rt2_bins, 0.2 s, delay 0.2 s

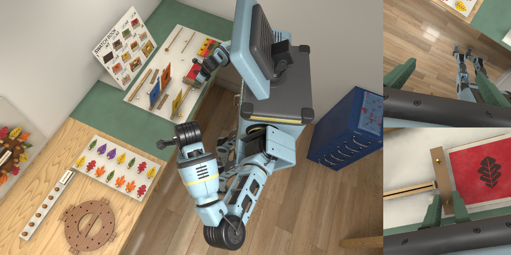R 310 -319 855, 32 -9 -94, -27 -96 0, 21. L 283 320 1229, 0 0 -100, 0 -100 0, 110. Base. Camera 260 647 2120, 2 -46 -89, -98 -16 6

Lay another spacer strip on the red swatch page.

0 128 128 128 128 128 128 255 128 128 128 128 128 128 0 128 128 128
